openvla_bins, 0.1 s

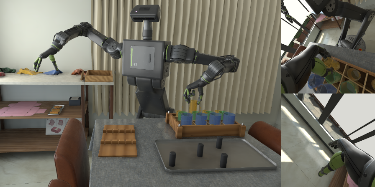R -576 -146 1397, -4 97 24, -87 8 -49, 96, tips 15 -12 123, 21 106 124, 4 106 125, -13 107 122, -28 104 102. L 291 44 1255, -4 97 23, 85 15 -50, 34, tips 14 -20 124, 24 -68 126, 6 -69 125, -10 -43 56, -22 -42 51. Base. Camera 1219, 4 -97 -24

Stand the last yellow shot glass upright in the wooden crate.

128 128 128 128 128 128 255 128 128 128 128 128 128 128 128 128 128 128 128 128 128 128 128 128 128 128 128 128 50 128 128 128 128 128 128 128 128 128 128 128 128 128 128 128 128 128 128
